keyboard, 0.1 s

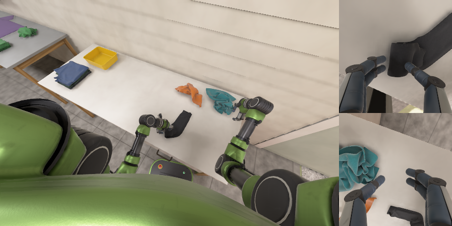R 458 699 371, 0 100 0, -8 0 -100, 45, tips 0 -32 145, 12 31 147, -12 31 147. L -29 799 290, 13 99 3, 98 -14 17, 41, tips 0 29 146, 12 -28 146, -12 -28 147. Base. Camera 1645, 0 88 48, 100 0 0

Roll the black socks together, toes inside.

L> d1 f4
